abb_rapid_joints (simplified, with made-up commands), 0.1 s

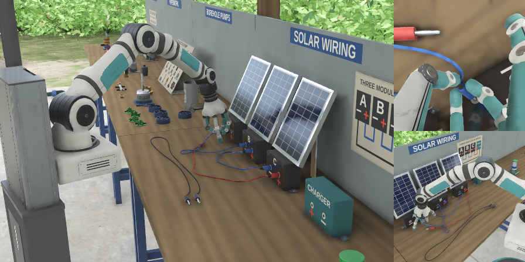R joints -19 51 74 -12 44 43, 739 196 48, 24 -7 -97, 93 -28 25, 13, tips 0 -11 142, 91 -30 144, 13 10 143, -13 10 143, -90 -29 144. Torso joints 679. Base. Camera -403 -1512 719, 49 82 -31, 85 -52 -3
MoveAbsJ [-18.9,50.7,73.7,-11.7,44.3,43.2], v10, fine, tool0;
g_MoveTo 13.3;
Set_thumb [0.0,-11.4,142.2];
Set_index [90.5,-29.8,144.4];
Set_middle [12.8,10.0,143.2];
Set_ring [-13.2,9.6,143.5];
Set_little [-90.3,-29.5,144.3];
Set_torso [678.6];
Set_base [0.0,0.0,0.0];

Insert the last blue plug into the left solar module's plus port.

MoveAbsJ [-18.9,51.2,73.2,-12.5,43.9,43.6], v40, fine, tool0;
g_MoveTo 0.5;
Set_thumb [0.0,-7.7,139.5];
Set_index [89.6,-29.5,145.0];
Set_middle [5.8,8.0,141.2];
Set_ring [-6.2,8.2,140.9];
Set_little [-89.1,-28.8,144.9];
